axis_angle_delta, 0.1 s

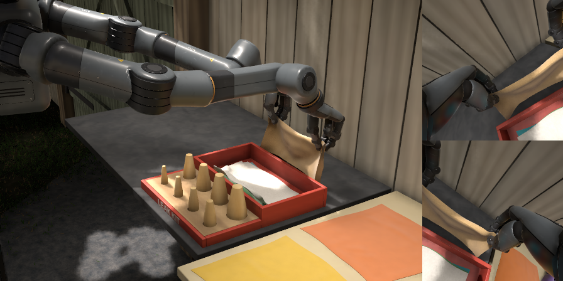R 773 -295 139, 0 1 -100, 98 21 0, 0, tips 17 41 122, 24 57 124, 6 55 123, -14 43 56. L 731 -103 143, 1 1 -100, -97 -24 -1, 0, tips 19 -41 122, 24 -57 123, 6 -48 125, -14 -43 57. Base. Camera 112 -1461 722, 28 87 -40, 95 -30 0

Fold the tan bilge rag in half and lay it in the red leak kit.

right position: -0.3 -0.1 -0.1; gripper: 0.0; thumb: 0.2 1.3 -0.5; index: -0.1 -0.9 -0.3; middle: 0.0 -0.6 -0.2; ring: 0.0 0.0 0.0
left position: -0.2 0.0 0.0; thumb: 0.0 -1.3 -0.5; index: 0.0 0.3 -0.1; middle: 0.0 0.9 -0.5; ring: 0.0 0.1 0.1
base: 0.0 0.0 0.0
